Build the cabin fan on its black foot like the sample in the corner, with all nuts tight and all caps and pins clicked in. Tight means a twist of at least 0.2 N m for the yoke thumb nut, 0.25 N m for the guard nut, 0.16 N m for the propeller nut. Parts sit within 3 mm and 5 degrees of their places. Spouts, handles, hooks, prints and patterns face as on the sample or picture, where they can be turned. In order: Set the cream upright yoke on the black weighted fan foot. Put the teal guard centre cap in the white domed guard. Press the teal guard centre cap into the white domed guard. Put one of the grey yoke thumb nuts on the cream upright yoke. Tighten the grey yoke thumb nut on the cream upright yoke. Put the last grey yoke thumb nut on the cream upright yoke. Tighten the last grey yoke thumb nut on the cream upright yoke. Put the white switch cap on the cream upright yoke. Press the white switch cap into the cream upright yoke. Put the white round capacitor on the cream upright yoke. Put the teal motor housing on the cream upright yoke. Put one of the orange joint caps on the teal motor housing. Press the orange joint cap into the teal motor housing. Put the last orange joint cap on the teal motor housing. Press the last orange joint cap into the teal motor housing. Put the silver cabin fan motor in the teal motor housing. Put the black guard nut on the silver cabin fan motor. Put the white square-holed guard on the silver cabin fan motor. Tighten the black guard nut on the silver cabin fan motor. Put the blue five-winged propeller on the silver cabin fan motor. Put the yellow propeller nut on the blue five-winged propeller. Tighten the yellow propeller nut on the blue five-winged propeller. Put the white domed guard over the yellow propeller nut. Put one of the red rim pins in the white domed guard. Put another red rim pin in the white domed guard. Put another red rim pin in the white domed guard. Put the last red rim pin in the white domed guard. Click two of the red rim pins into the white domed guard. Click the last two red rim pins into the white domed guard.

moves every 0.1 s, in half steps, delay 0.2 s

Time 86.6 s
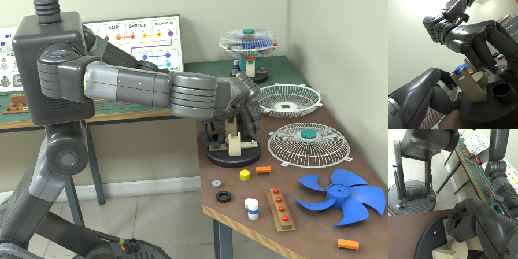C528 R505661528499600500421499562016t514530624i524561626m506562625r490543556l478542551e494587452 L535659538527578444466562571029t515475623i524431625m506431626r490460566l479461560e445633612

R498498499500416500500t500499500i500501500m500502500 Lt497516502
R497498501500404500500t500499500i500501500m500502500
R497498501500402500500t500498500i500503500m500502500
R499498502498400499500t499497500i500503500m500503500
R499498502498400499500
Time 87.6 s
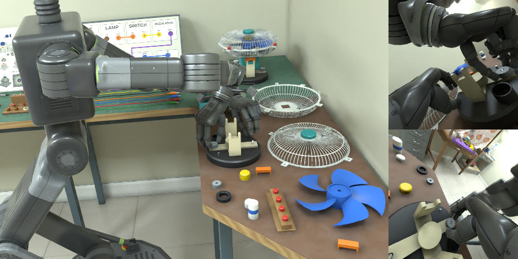C528 R505660528500600500437500422028t514525624i524568626m506567625r490541559l478541553e498583483 L535659538527578444466562571029t515475624i524431625m506431626r490460566l479461560e445633612

R499500502500402500500r500500502l500500503
R497500501500400500500i499500499e499468506
R498498499500408500500r500500502
R498496499500442500500r500500502l501500501
R498498499500478500500r500500502
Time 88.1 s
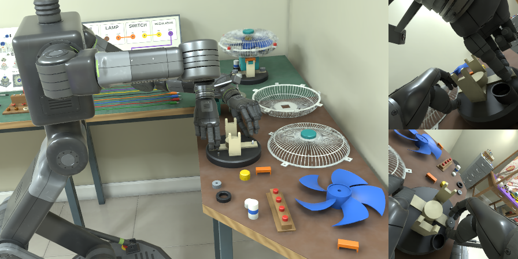C528 R505661528500600500521500402028t515525624i524568625m506568625r490540563l478540558e498576485 L535659538527578444466562571029t515475624i524431625m506431626r490460566l479461560e445633612

Rr500500502l501499502 Lt498517501
Rl500499501
hold
Rt500504500i500497500m500495500
hold
R500500500t500504500i500497500m500495500
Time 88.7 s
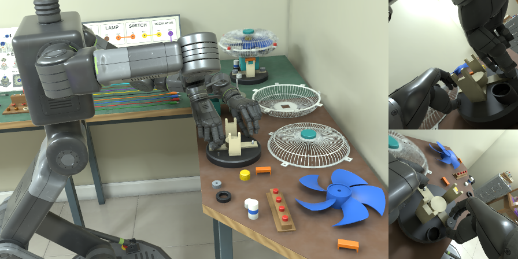C528 R505660528500600500538500408028t515525624i523568625m506568625r490540566l479539559e498575484 L535659538527578444466562571029t515475624i524431625m506431626r490460566l479461560e445633612

Rt500503500i500497500m500495500
Rt500499500i500497500m500498500
Ri500496500m500500499
Rt501506499i500499500m500496499
Rt502519495i499493498m500491496r500500498l500500498 Lt498517501
Rt502523492i498491496m500488495r500500497l501500497
Ri498490497
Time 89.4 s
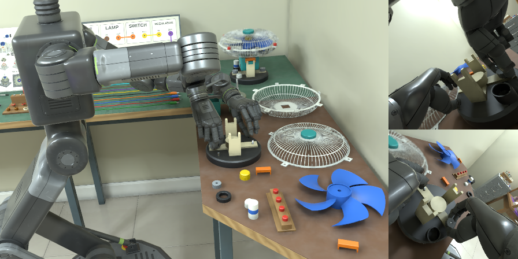C528 R505660528499600500538500407019t515529624i524563625m506562625r490540566l479539559e498575484 L535659538527578444466562571029t515475624i524431625m506431626r490460566l479461560e445633612

Rt502521493m499488495r500500497l501501497
Ri499490497r500500497
Rl500500498
Rr500500497l500500498
hold
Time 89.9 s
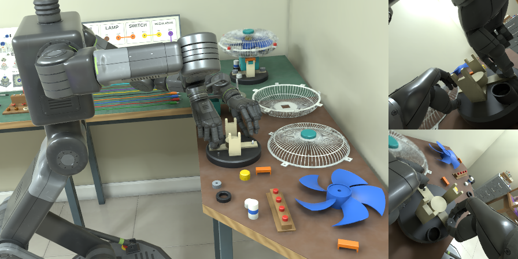C528 R505661528499600500538500407016t515530624i524562625m505561625r491540561l479540555e498575484 L535659538527578444466562571029t515475624i524431625m506431626r490460566l479461560e445633612

Rr499501497l500501498
Lt498518501
hold
Rr500501499l500501499
hold
R498498499500504500500
R498498499500510500500t501522493r500501499
R498498499500516500500
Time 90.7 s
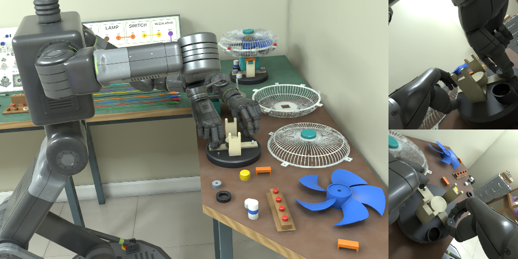C528 R505661528500600500538500407016t515530624i524562625m505561625r490541557l478542551e498575484 L535659538527578444466562571029t515475624i524431625m506431626r490460566l479461560e445633612

R498498499500518500500
R498498499500516500500
R498498499500516500500t504525491i498489496m500486494r500501499
R498498499500516500500t505528489i498488496m500485493
R498498499500518500500t506531487i498487495m500483492
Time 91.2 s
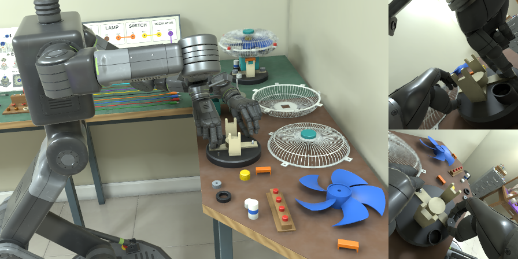C528 R505660528500600500525500403016t513531624i524562625m505561625r490542556l478542551e498577485 L535659538527578444466562570029t515475624i524431625m506431626r490460566l479461560e445633612

R498498499500518500500
R498498499500518500500
R498500499500518500500
R498498499500516500500
R498498499500516500500
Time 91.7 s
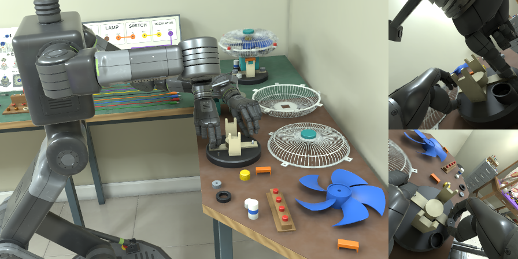C528 R505661528500600500510500400015t512531624i525561624m508561626r490543556l478542551e498578485 L535659538527578444466562571029t515475624i524431625m506431626r490460566l479461560e445633612

R498498499500518500500t509531487m498482491
R498498499500518500500
R498498499501518498500
R500498500501518498500
R500498500500518500500
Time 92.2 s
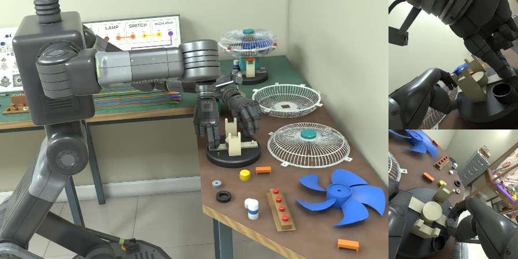C528 R505660528500600500495500400016t512531624i525561624m509562626r490543556l478542551e498580485 L535659538527578444466562570029t515475624i524431625m506431626r490460566l479461560e445633612

R500498500500514500500t511531487
R500498500500510500500m496481490
R500498500500508500500
R498498499500506500500t512532486
R498498499500506500500
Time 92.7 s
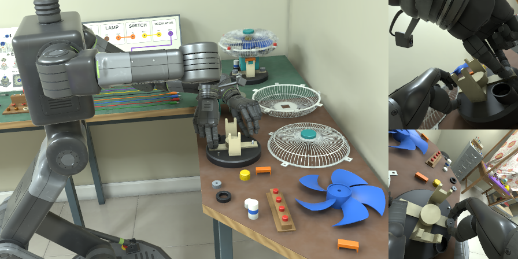C528 R505661528500600500483500402016t512531624i525561624m509562626r490543556l478542551e498581485 L535659538527578444466562571029t515475624i524431625m506431626r490460566l479461560e445633612

R500498500500506500500
R500498500500508500500
hold
R500498500501506498500t513532486i496488496m496480490
R500498500501508498500
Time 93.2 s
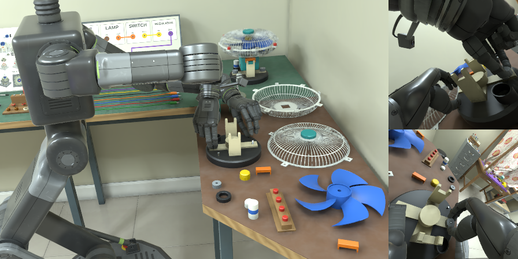C528 R505661528499600500478500403016t513531624i525561624m509562625r490543556l478542551e498581485 L535659538527578444466562571029t515475624i524431625m506431626r490460566l479461560e445633612

R498498499500508500500
R498500499500508500500
R498500499500506500500m499483491
R501498498500506500500
R498498499500498500500
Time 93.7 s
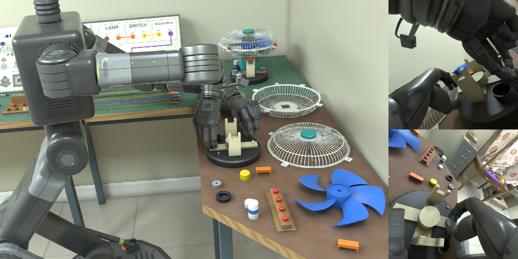C528 R505661528500600500473501404015t515531624i524562625m505561625r490543556l478542551e498581485 L535659538527578444466562570029t515475624i524431625m506431626r490460566l479461560e445633612

Ri497486495m502486493
hold
hold
Rt509531486i497484494
R505498498500494500500t504516495i499492498m500493497
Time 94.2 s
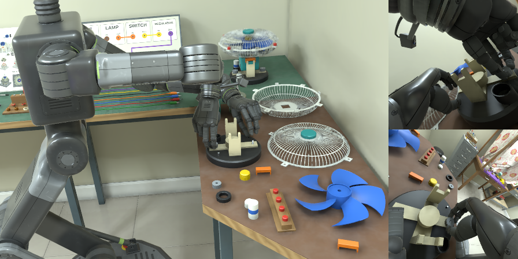C528 R504661528500600501474500403015t517531624i523564625m506558624r490543556l478542551e498581485 L535659538527578444466562570029t515475624i524431625m506431626r490460566l479461560e445633612

R506498496498482499500t499500500i501500500m499500500
R507498494499460497500t499499500i500501500m499501500
R506498496501432498500t500499500i500502500m500502500
R505498498501414498500t501499500i500502500m500503500
R503498499500408500500t501499500i500503500m500502500
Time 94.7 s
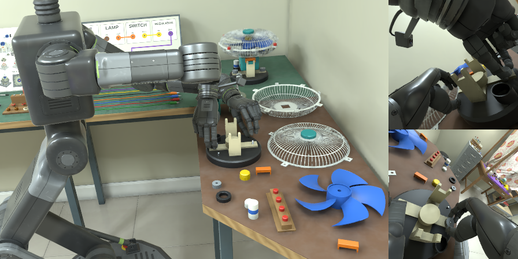C528 R504660528500600500494500400019t516528625i524565625m505560625r490543556l478542551e498579485 L535659538527578444466562570029t515475624i524431625m506431626r490460566l479461560e445633612

R500498500500428500500t499497499i500503500m501507500r500499504l500499501
R498498499500464500500t498497499i500501500r500499503l500498505
Rt498499500r500498506l500499504
Rr500499504l500499502
Rl500500502 Lt498517501
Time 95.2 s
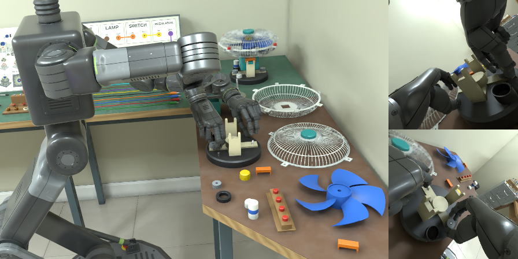C528 R505660528500600500549500413028t516524624i524568626m506568625r490542559l478540554e498575483 L535659538527578444466562571029t515475624i524431625m506431626r490460566l479461560e445633612

Rt500503500i500497500m500498500r500500505l501499504
R497500501t500505500i500495500m500496500
Rt500505500i500495500m500496500
R497500501t499500500i500494500m500496500
Rt500499500i500494500m500496501
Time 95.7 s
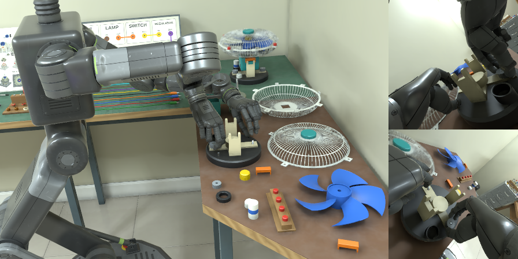C528 R505660528500600500549500413023t515527625i524564626m506566625r490541566l479539559e498575483 L535659538527578444466562571029t515475624i524431625m506431626r490460566l479461560e445633612

Ri500499500m500496501
Rm500495500
Rt500507498i499494498m500497498r500500499
Rt501520494i498487496m500491495r500500497l500500498
Rt503531488i497482493m499486492
Rt503531488i497482493m499486493r500500497l501500497
Rt502523492i497485495m500489495r500500497
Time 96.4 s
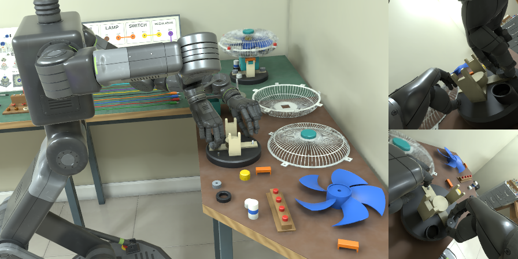C528 R505661528500600500549500413017t516529624i524561626m506560625r490541565l479539558e498575483 L535659538527578444466562571029t515475624i524431625m506431626r490460566l479461560e445633612

Rl501501498
R499498502500506500500m500490496r500500497l500500498
R499498502500512500500t502526490i497483493m500488494l500500498
R499498502500516500500t502523492i497485494m500489495r499500497l500500498
R498498499500518500500t502524491i497484494l500501498
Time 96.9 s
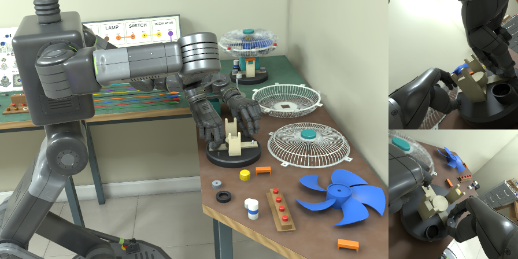C528 R505661528500600500546500411016t515530624i524561626m506560625r491541560l479539555e498575483 L535659538527578444466562571029t515475624i524431625m506431626r490460566l479461560e445633612

R499498502500518500500t503528490i496483494m499487494r500501498l500501498
R497498501500516500500t504526490i497484494r500501498
R498498499500516500500t505525491i497485494m499488494l500501499
R498498499500516500500t506528489i496484493m499486493r500501499
R497498501500518500500t507531488i495483493m499484493l500501499
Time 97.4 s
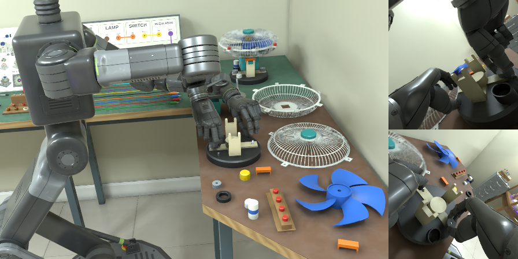C528 R505661528500600500533500405015t513530624i525560626m506561625r490541557l479540552e498577484 L535659538527578444466562571029t515475624i524431625m506431626r490460566l479461560e445633612

R497498501500518500500t508533486i496482492m499484492r500501499 Lt498516501
R496498500500518500500r499501499
R496498500500516500500t510532486m499483491
R497498501500512500500
R498498499500508500500
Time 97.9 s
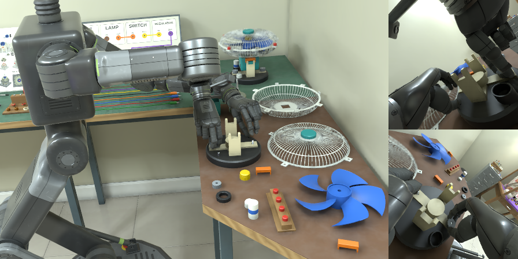C528 R505661528501600500518500402015t511530624i526558625m507561625r490543556l478542551e498578485 L535659538527578444466562571029t515475624i524431625m506431626r490460566l479461560e445633612

R498498499502508501500t512532486i494483493m496482491
hold
R498498499500506500500
R498498499500506500500t514532486i496481492m501484493 Lt497517501
R496498498500508500500
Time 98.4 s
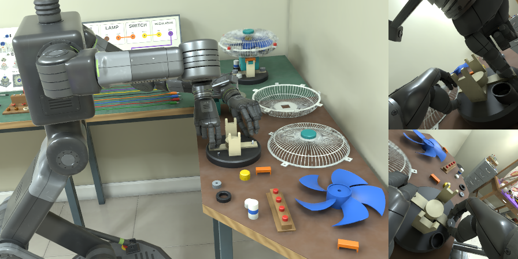C528 R505661528500600500511500401014t511531623i524559626m503560625r489543556l478542551e498579485 L535659538527578444466562571029t516475624i524431625m506431626r490460566l479461560e445633612

R498498499500508500500
R498498499500508500500t514532486i494480492
R498498499500506500500
R498498499500506500500
R498498499500508500500
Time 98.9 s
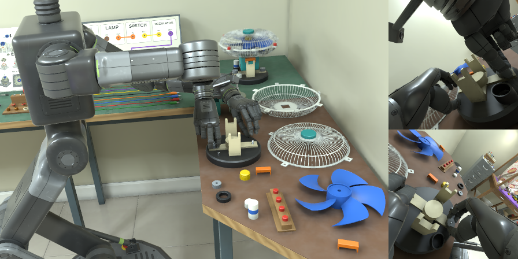C528 R505661528501600500506500400013t511531623i526559626m504560625r489543556l478542551e498579485 L535659538527578444466562571029t515475624i524431625m506431626r490460566l479461560e445633612

R498498499500500500500t515533485i494480490m501485492
hold
hold
R500498500
Rt515533485i495478490
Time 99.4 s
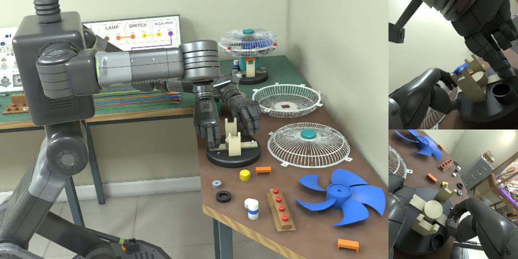C528 R505661528501600500506500400014t512530624i525560626m505560625r489543556l478542551e498579485 L535659538527578444466562571029t515475624i524431625m506431626r490460566l479461560e445633612

Rt515531487i496478491m499486493
R502498501500494500500t507516495i499489496m499493497
R504498500502480501500t499500500i501500500m500501501
R506498501503456499500t498499500i499501500m501503501
R506498501503430499500t499499500i499501500m501503501
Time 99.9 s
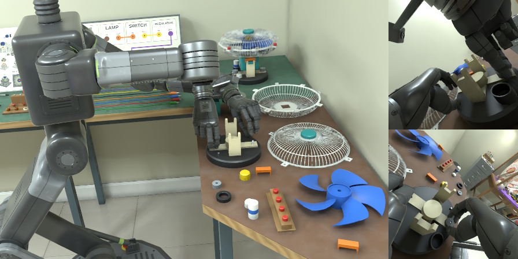C528 R504661528500600499509499400015t514530624i525562626m505558624r489543556l478542551e498579485 L535659538527578444466562571029t515475624i524431625m506431626r490460566l479461560e445633612

R504498500500414500500t500499500i499501500m500503500 Lt499517501
R502498501500410500500t500498499i500503499m500503499
R500498500500432500500t500496499i500506499m500507499r500498503l500499501
R498498499500466500500t501497500m500507500r500498506l501498506
Rt502499501i499503500m500504500r500499505l500499504
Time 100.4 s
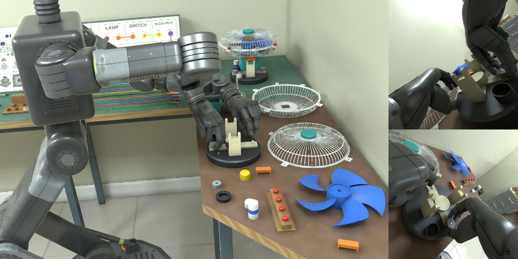C528 R505660528500600500569501427023t513526624i524565626m506564625r489542556l478542551e498572480 L535659538527578444466562571029t515475624i524431625m506431626r490460566l479461560e445633612

Rt501501501l500499502
Rt501502500m500499500r500500502l501499503 Lt498516501
Rt501504500i500497500m500497500r500499505l501499505
Rt500505500i500495500m500496500l501500504
R498498499m500495500
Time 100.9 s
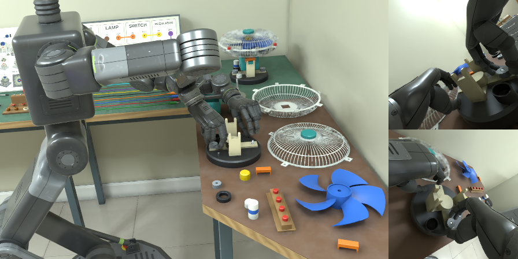C528 R505660528500600500574501433029t515525624i523569625m506569625r490541562l478539557e498572479 L535659538527578444466562571029t515475624i524431625m506431626r490460566l479461560e445633612

Rt500499500i500495500m500496500
Rt500499500i500495500m500496500 Lt498516502
Ri500495500m501496500
Ri500501500m501495500
Rt500503499i500498499m500500499
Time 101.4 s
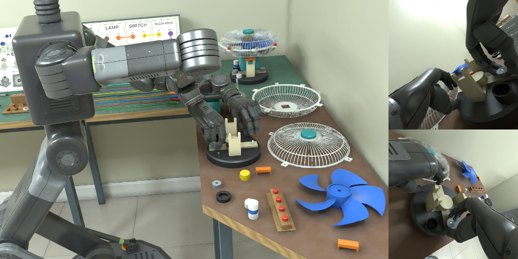C528 R505660528500600500574500433020t515526625i524562626m506561625r490540566l479539560e498572479 L535659538527578444466562571029t515475624i524431625m506431626r490460566l479461560e445633612

Rt502517495i499491497m499494497r500501498l500500498
Rt503527491i498485495m499489494r500500497
Rl501500497
Rm500488495r500500497
Rr500500497l501501497
Rm499489495r500500497
Rr500500497l500500498
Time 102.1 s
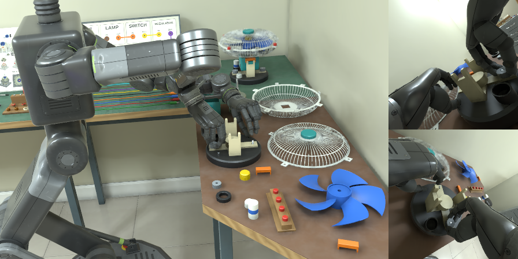C528 R505660528500600500574500433016t515529624i525561625m507560625r490540562l479539556e498572479 L535659538527578444466562571029t515475624i524431625m506431626r490460566l479461560e445633612

Rr500501497l500500498
hold
Rr500501498l500501498 Lt498517501
hold
hold
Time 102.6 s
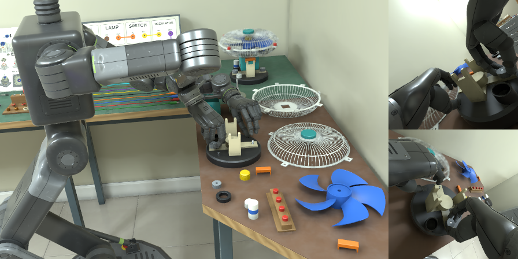C528 R505660528500600500574501433016t515530624i525561625m506560625r490541557l478541552e498572479 L535659538527578444466562571029t515475624i524431625m506431626r490460566l479461560e445633612

R500498500500502500500r500501499l500501499
R500498500500508500500
R500498500500514500500
R498498499500516500500r500501499
R498498499500516500500
R498498499500518500500t504526491i497486495m500488495
R498498499500518500500t505530488i496484494m500486494
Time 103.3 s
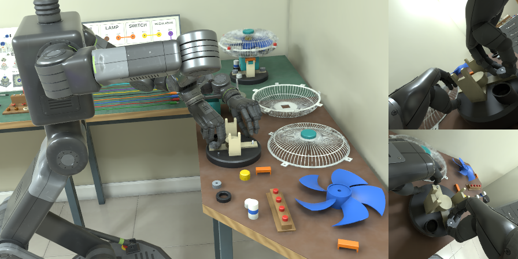C528 R505660528500600500568501426016t514529624i525560625m506560625r490542556l478542551e498573480 L535659538527578444466562571029t515475624i524431625m506431626r490460566l479461560e445633612

R498498499500518500500t507533486i496483493m499484492 Lt498518501
R498498499500516500500t508534485i496482492
R498498499500516500500m499483491
R498498499500516500500t510534485
R498498499500514500500
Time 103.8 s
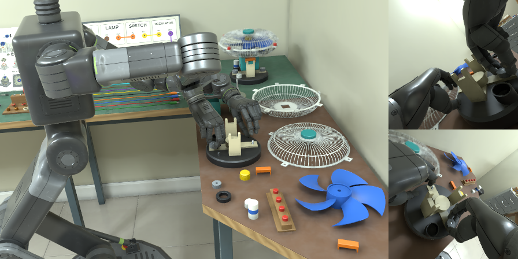C528 R505660528500600501556500417015t511530624i525560625m505561625r490542556l478542551e498575482 L535659538527578444466562570029t515475624i524431625m506431626r490460566l479461560e445633612

R498498499500508500500
R499498502500506500500
R499498502500506500500t512534484
R499498502500506500500
R500498500500506500500 Lt498517500
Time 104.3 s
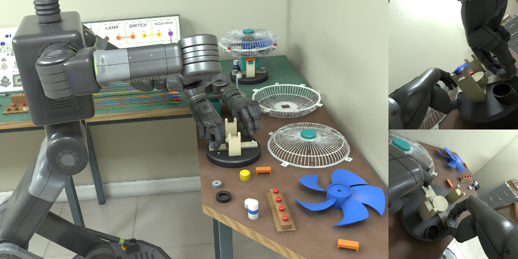C528 R505660528500600500548500412015t511530624i525559625m508561625r490542556l478542551e498576483 L535659538527578444466562571029t515475624i524431625m506431626r490460566l479461560e445633612

R500498500500510500500t513534485i495481492m497482491
R500498500500516500500
R499498502500518500500
R499500502500516500500t515534485i497481492 Lt498517502
R498500499500512500500
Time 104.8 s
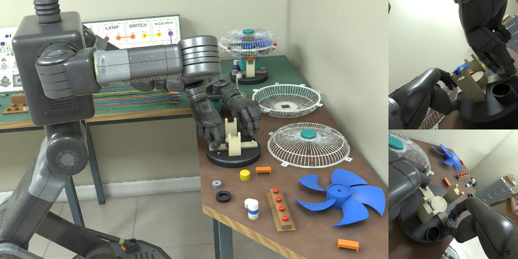C528 R505660528500600500539500408015t510530623i523560625m508561625r490542556l478542551e498577483 L535660538527578444466562571029t515475623i524431625m506431626r490460566l479461560e445633612

R498500499500510500500t517534484 L496514503
R499500502500508500500 Lt498516502
R500498500500498500500
Rt518534484m497481490
Lt499517501
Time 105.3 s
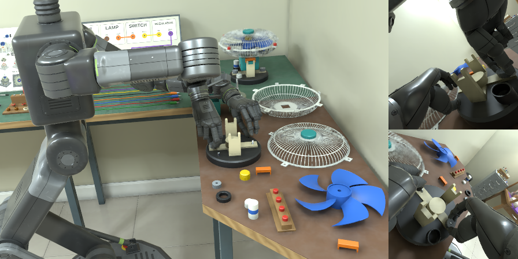C528 R505660528500600500532500405015t509531623i523560625m509561625r490542556l478542551e498577483 L535659538527578444466562571029t515475624i524431625m506431626r490460566l479461560e445633612

hold
Rt518535484m494480489
R501500503500500500500t514527489i498485494m494483491
R503500504498488499500t505509498i499495499m499495498
R503502504499474497500t500499500i499500500m504502501
